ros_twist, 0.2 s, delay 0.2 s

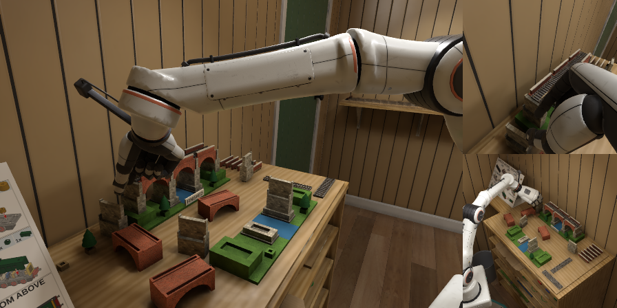R 680 476 148, 39 30 -87, 65 -76 3, 9, tips 21 44 176, 22 89 178, 9 62 106, -14 57 94, -31 55 85. Base. Camera 72 667 417, 74 -59 -32, -62 -79 2

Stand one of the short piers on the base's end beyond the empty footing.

twist: {linear: {x: 0.019, y: 0.027, z: -0.058}, angular: {x: 0.10, y: -0.11, z: -0.31}}
gripper: {position: 0.010}
thumb: {thumb_x: 0.000, thumb_y: 0.000, thumb_z: 0.000}
index: {index_x: 0.000, index_y: 0.000, index_z: 0.000}
middle: {middle_x: 0.000, middle_y: 0.000, middle_z: 0.000}
ring: {ring_x: 0.000, ring_y: 0.000, ring_z: 0.000}
little: {little_x: 0.000, little_y: 0.000, little_z: 0.000}
cmd_vel: {linear: {x: 0.000, y: 0.000}, angular: {z: 0.00}}
